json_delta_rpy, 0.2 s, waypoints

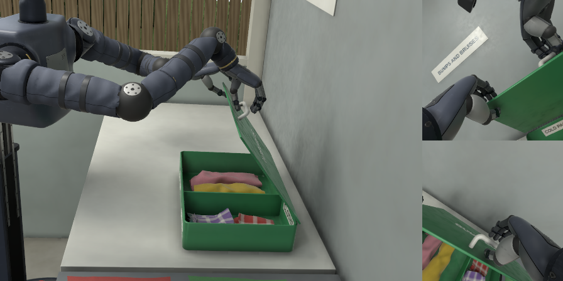R 648 89 340, 4 1 -100, 97 24 4, 27, tips 15 26 124, 21 68 125, 4 68 125, -12 69 122, -28 70 109. L 578 259 332, 72 18 -67, -65 -16 -74, 23, tips 15 -28 124, 21 -66 125, 4 -66 125, -12 -67 122, -27 -68 109. Base. Camera 746 -1334 832, -12 91 -39, 98 17 8

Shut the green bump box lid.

{"right": {"position": {"x": 0.3, "y": 0.2, "z": -0.3}, "rotation": {"roll": 0.1, "pitch": 0.0, "yaw": -0.1}, "thumb": {"thumb_x": 0.0, "thumb_y": 1.4, "thumb_z": 0.0}, "index": {"index_x": 0.0, "index_y": -1.5, "index_z": 0.0}, "middle": {"middle_x": 0.0, "middle_y": -2.0, "middle_z": 0.0}, "ring": {"ring_x": 0.0, "ring_y": -2.0, "ring_z": 0.0}, "little": {"little_x": 0.0, "little_y": -2.0, "little_z": 0.0}}, "left": {"position": {"x": 0.1, "y": 0.1, "z": 0.2}, "grip": 0.22, "thumb": {"thumb_x": 0.3, "thumb_y": -1.9, "thumb_z": -0.4}, "index": {"index_x": 0.0, "index_y": -0.3, "index_z": 0.1}, "middle": {"middle_x": 0.0, "middle_y": -0.2, "middle_z": 0.1}, "ring": {"ring_x": 0.0, "ring_y": -0.3, "ring_z": 0.0}, "little": {"little_x": -0.5, "little_y": 0.3, "little_z": -0.1}}}
